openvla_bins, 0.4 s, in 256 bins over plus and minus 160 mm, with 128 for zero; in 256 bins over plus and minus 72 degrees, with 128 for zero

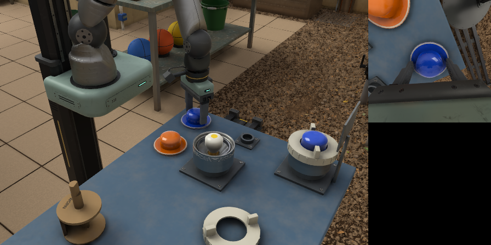R 36 -27 1064, 0 83 56, -50 -49 72, 72. Camera 606, -1 -83 -56

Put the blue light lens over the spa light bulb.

128 130 130 128 128 128 166
